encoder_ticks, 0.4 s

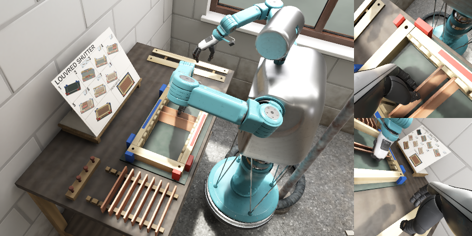R joints 114 76 -104 135 71 -55 35, 442 -240 122, 0 0 -100, 86 50 0, 49, tips 15 14 124, 21 79 126, 4 79 125. L joints 114 11 -118 98 99 -70 -9, 441 87 38, 2 69 -72, 1 72 69, 2, tips 14 -40 125, 20 -56 125, 4 -57 125. Torso joints 228. Base. Camera 192 948 1040, 19 -62 -76, -93 -36 7
3349,2917,868,3581,2861,1422,2441,49,15,14,124,21,79,126,4,79,125,3347,2175,711,3160,3170,1246,1942,2,14,-40,125,20,-56,125,4,-57,125,228,0,0,2048

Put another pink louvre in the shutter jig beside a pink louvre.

3349,2917,868,3581,2861,1422,2441,50,16,14,124,21,78,126,4,78,125,3348,2172,713,3159,3171,1244,1942,0,15,-39,125,20,-56,125,4,-57,125,228,0,0,2048
